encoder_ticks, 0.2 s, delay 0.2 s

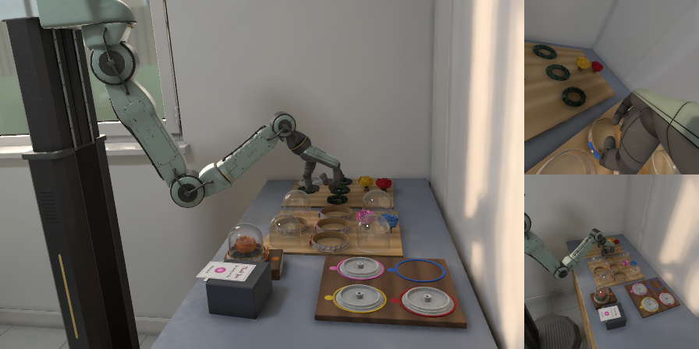R joints -20 16 109 0 -89 -1, 614 211 91, 0 -1 -100, 94 35 -1, 14, tips 22 33 129, 23 80 131, 8 52 89, -13 49 79. Torso joints 640. Base. Camera 750 -1186 550, -22 94 -27, 97 21 -8
1823,2235,3286,2047,1041,2040,14,22,33,129,23,80,131,8,52,89,-13,49,79,640,0,0,2048

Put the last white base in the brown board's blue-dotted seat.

1714,2265,3238,2042,1062,2061,14,22,33,129,23,80,131,8,52,89,-13,49,79,640,0,0,2048
